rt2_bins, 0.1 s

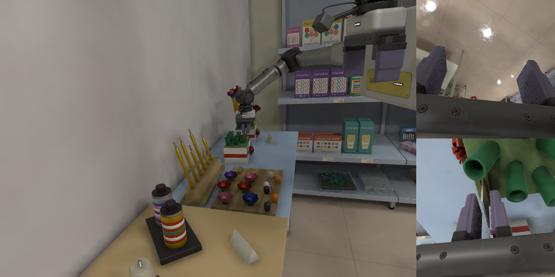R 471 -473 137, 0 1 -100, 96 -26 0, 15. L 342 327 466, 0 0 -100, 0 -100 0, 94. Base. Camera 644 832 525, 2 -95 -30, -100 1 -9

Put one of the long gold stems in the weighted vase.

0 128 128 136 127 128 129 214 128 128 128 128 128 128 0 128 128 128
